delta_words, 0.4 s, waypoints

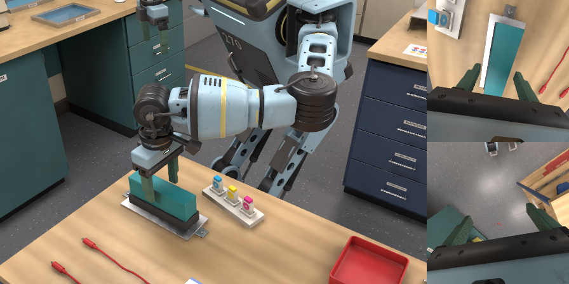R -176 514 1273, 0 100 0, 53 0 -85, 110. L -116 644 761, 1 100 1, -59 1 -81, 68. Camera 724, 0 57 82, 100 0 0

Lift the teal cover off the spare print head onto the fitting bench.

R right 0 L left 1 down 18 away 1 tipaway 0
